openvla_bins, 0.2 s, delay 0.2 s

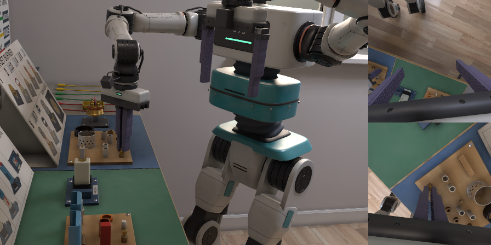R -167 64 1129, -8 95 32, -84 -23 49, 6. L 96 -85 902, -8 95 32, 68 28 -67, 128. Base. Camera 1323, 8 -95 -32

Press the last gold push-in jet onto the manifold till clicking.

128 114 125 128 128 128 0 128 128 128 128 128 128 255 128 128 128
